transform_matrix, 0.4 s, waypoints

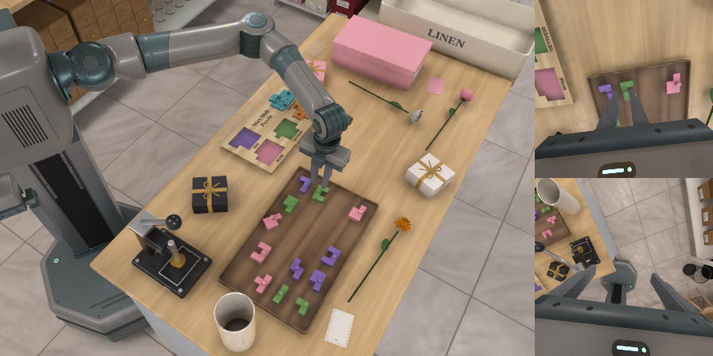R 521 1 401, 0 0 -100, 0 -100 0, 128. L 454 708 67, -1 0 -100, 86 50 -1, 24. Base. Camera 1048 244 1142, -51 25 -82, 45 89 0
right matrix: 1.000 0.000 -0.002 0.521 0.000 -1.000 -0.001 0.001 -0.002 0.001 -1.000 0.401; gripper: 0.128
left matrix: -0.502 0.865 -0.008 0.454 0.865 0.502 -0.004 0.708 0.001 -0.009 -1.000 0.067; gripper: 0.024
base: 0.000 0.000 0.000

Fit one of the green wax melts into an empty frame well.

right matrix: 1.000 0.001 -0.001 0.520 0.001 -1.000 0.000 0.001 -0.001 0.000 -1.000 0.402
left matrix: -0.492 0.870 -0.005 0.458 0.870 0.492 0.003 0.706 0.005 -0.003 -1.000 0.045
